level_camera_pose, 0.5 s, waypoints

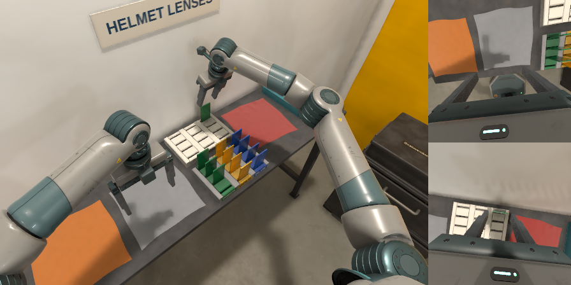R -20 672 806, -21 94 26, 77 0 64, 64. L -170 641 356, 0 100 0, 77 0 64, 128. Base. Camera 829, 1 76 65, 100 -1 0
R495668452479594526577500564064 L457660339500600500577500564128 B500500500

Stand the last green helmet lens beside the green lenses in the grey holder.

R492685455478594527577499564064 L458660339
